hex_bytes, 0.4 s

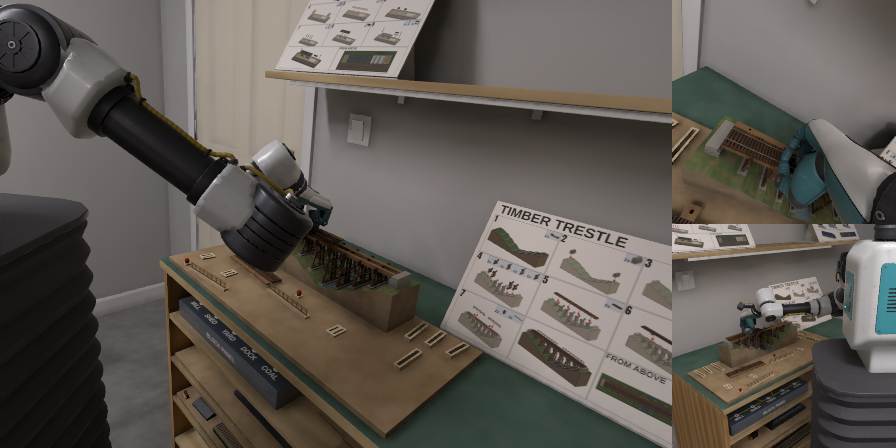R -33 337 918, 2 99 12, 79 -9 61, 0, tips 18 39 106, 19 51 108, 7 45 63, -10 42 56, -22 41 51. Base. Camera 462, 3 32 95, 100 -9 0

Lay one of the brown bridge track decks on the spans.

8007F8834800800800FFF800800800800800800800800800800800800800800800800800800
